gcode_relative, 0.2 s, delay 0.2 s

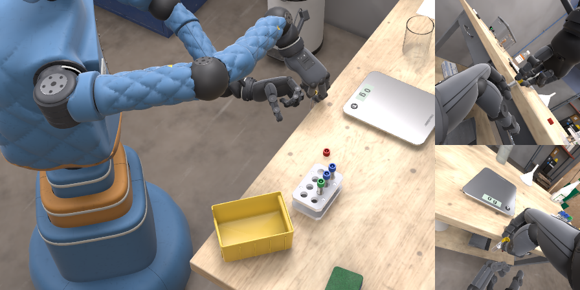R 671 -157 23, 5 5 -100, 54 -84 -1, 8, tips 16 34 123, 25 58 124, 6 58 124, -14 43 56. L 631 -150 -24, 42 -91 0, -91 -42 0, 34, tips 7 15 120, 23 -35 104, 6 -35 93, -13 -41 60. Camera 314 -1375 1409, 5 62 -78, 98 -17 -7

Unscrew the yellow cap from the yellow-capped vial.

T1 G91 G1 X-1.0 Y1.5 Z0.5 A0.0 B0.0 C0.0 S0.0
T2 G91 G1 X0.0 Y-0.1 Z0.0 A0.0 B0.0 C0.0 S34.4
